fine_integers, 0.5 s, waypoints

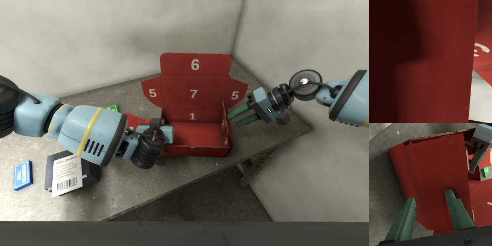R 520 -169 114, 2 71 -70, 2 70 71, 42. L 554 88 54, 85 -4 -53, 5 100 1, 3. Base. Head 0 52. Camera 169 0 545, 62 0 -79, 0 -100 0
52047,-16919,11373,466,28882,12069,4241,55385,8803,5437,515,21319,-215,252,0,0,0,14,9069

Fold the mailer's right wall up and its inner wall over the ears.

52223,-14326,9106,399,29237,11134,5962,55403,8765,4855,537,21290,-192,451,2,9,2,28,9048
